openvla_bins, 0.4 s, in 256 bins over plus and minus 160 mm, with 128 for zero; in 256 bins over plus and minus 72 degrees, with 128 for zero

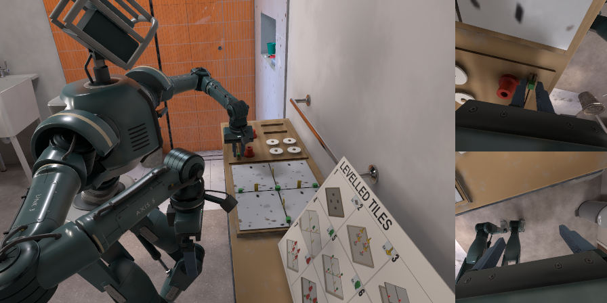R -72 213 697, 4 88 46, 1 46 -89, 110. L 44 7 1284, 4 75 66, -100 7 -3, 20. Base. Camera 635, -5 -89 -46

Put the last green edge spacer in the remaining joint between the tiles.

128 128 128 128 128 128 255 128 127 128 128 128 128 0 128 128 128
